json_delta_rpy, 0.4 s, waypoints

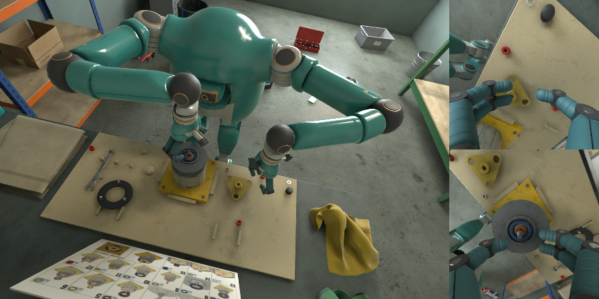R 394 2 188, 0 0 -100, 86 -51 0, 43, tips 0 -31 131, 12 30 133, -12 30 133. L 377 247 92, 0 0 -100, 85 53 0, 34, tips 0 26 130, 12 -25 130, -12 -25 130. Base. Camera 774 139 766, -59 -4 -81, -23 97 12

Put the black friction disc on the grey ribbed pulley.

{"right": {"position": {"x": 15.9, "y": -26.3, "z": 10.6}, "rotation": {"roll": 0.1, "pitch": 0.0, "yaw": -6.0}, "grip": 0.90, "thumb": {"thumb_x": 0.0, "thumb_y": -37.2, "thumb_z": 15.2}, "index": {"index_x": 0.0, "index_y": 36.1, "index_z": 13.7}, "middle": {"middle_x": 0.0, "middle_y": 36.2, "middle_z": 13.7}}, "left": {"position": {"x": 0.1, "y": 0.0, "z": -0.3}, "thumb": {"thumb_x": 0.0, "thumb_y": -0.1, "thumb_z": 0.0}, "index": {"index_x": 0.0, "index_y": 0.6, "index_z": -0.1}, "middle": {"middle_x": 0.0, "middle_y": -0.6, "middle_z": -0.1}}, "base": {"forward": 0.1, "left": 0.1, "turn_left": 0.0}}
